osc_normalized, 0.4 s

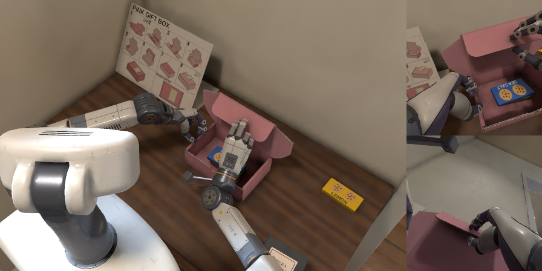R 600 126 942, 92 34 -18, 19 0 98, 18, tips 16 35 123, 24 65 126, 6 72 129, -10 41 59, -21 40 53. L 548 255 849, 6 -41 -91, -99 -12 -1, 25, tips 18 -29 123, 24 -69 125, 7 -68 124, -10 -40 65, -21 -39 59. Base. Camera -14 -301 1866, 45 42 -79, 67 -74 -1

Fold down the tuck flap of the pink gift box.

[-0.099, 0.001, 0.182, -0.006, 0.341, 0.001, 0.49, -0.005, -0.015, 0.003, -0.001, 0.007, -0.001, 0.002, 0.000, -0.017, 0.002, -0.001, 0.011, 0.001, -0.001, 0.018, 0.000, 0.000, 0.000, 0.000, 0.000, 0.000, 0.39, 0.000, 0.000, 0.000, 0.000, 0.000, 0.000, 0.000, 0.000, 0.000, 0.000, 0.000, 0.000, 0.000, 0.000, 0.000, 0.000, 0.000, 0.000]
